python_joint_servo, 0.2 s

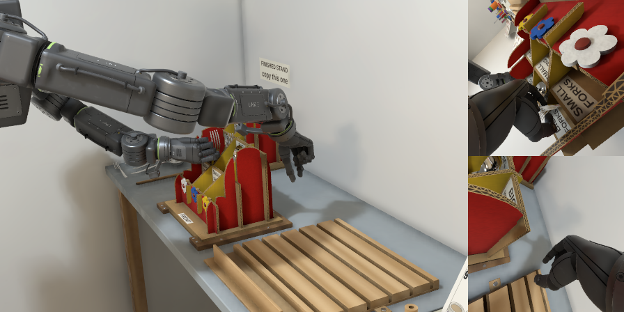R joints 67 25 -83 61 61 -44 2, 669 -134 122, 6 -18 -98, 80 59 -6, 14, tips 13 21 105, 13 58 105, 5 36 62, -8 34 56, -18 33 50. L joints 33 39 -76 96 -64 -38 23, 566 104 135, 97 24 -5, -24 97 5, 7, tips 14 -25 91, 15 -54 92, 5 -36 61, -8 -34 54, -18 -33 47. Torso joints 825. Base. Camera 36 -1334 612, 36 88 -31, 92 -39 -6
right.servo_j([1.178, 0.436, -1.447, 1.057, 1.071, -0.771, 0.034])
right.gripper.move(0.014)
right.move_thumb(0.013, 0.021, 0.105)
right.move_index(0.013, 0.058, 0.105)
right.move_middle(0.005, 0.036, 0.062)
right.move_ring(-0.008, 0.034, 0.056)
right.move_little(-0.018, 0.033, 0.050)
left.servo_j([0.575, 0.675, -1.327, 1.684, -1.110, -0.671, 0.405])
left.gripper.move(0.007)
left.move_thumb(0.014, -0.025, 0.091)
left.move_index(0.015, -0.054, 0.092)
left.move_middle(0.005, -0.036, 0.061)
left.move_ring(-0.008, -0.034, 0.054)
left.move_little(-0.018, -0.033, 0.047)
torso.move(0.825)
base.move(0.000, 0.000, 0.000)

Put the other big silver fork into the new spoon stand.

right.move_thumb(0.012, 0.021, 0.105)
right.move_index(0.012, 0.058, 0.105)
right.move_middle(0.005, 0.037, 0.062)
right.move_ring(-0.008, 0.034, 0.055)
right.move_little(-0.018, 0.033, 0.049)
left.move_thumb(0.014, -0.026, 0.091)
left.move_index(0.015, -0.053, 0.092)
left.move_little(-0.018, -0.033, 0.049)
